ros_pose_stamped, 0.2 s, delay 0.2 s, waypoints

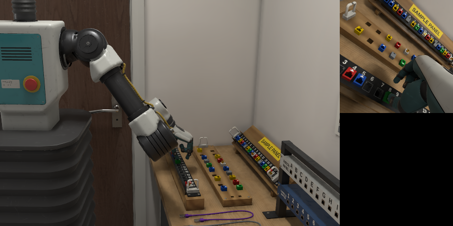R 271 -459 70, 0 0 -100, 17 -99 0, 12, tips 13 29 123, 15 69 126, 6 44 74, -10 40 66, -22 39 59. Base. Camera -1207 -419 677, 96 0 -28, 1 -100 1
pose: {position: {x: 0.2706, y: -0.4590, z: 0.0704}, orientation: {x: -0.996, y: -0.085, z: -0.002, w: 0.001}}
gripper: {position: 0.0122}
thumb: {thumb_x: 0.0128, thumb_y: 0.0289, thumb_z: 0.1230}
index: {index_x: 0.0150, index_y: 0.0687, index_z: 0.1256}
middle: {middle_x: 0.0063, middle_y: 0.0435, middle_z: 0.0739}
ring: {ring_x: -0.0099, ring_y: 0.0400, ring_z: 0.0660}
little: {little_x: -0.0216, little_y: 0.0394, little_z: 0.0593}
base: {forward: 0.0000, left: 0.0000, turn_left: 0.000}

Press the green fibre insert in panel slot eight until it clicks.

pose: {position: {x: 0.2707, y: -0.4640, z: 0.0704}, orientation: {x: -0.997, y: -0.083, z: -0.001, w: 0.001}}
gripper: {position: 0.0201}
thumb: {thumb_x: 0.0180, thumb_y: 0.0201, thumb_z: 0.1258}
index: {index_x: 0.0148, index_y: 0.0682, index_z: 0.1256}
middle: {middle_x: 0.0061, middle_y: 0.0438, middle_z: 0.0737}
ring: {ring_x: -0.0099, ring_y: 0.0401, ring_z: 0.0652}
little: {little_x: -0.0212, little_y: 0.0392, little_z: 0.0593}
base: {forward: 0.0003, left: 0.0002, turn_left: 0.001}
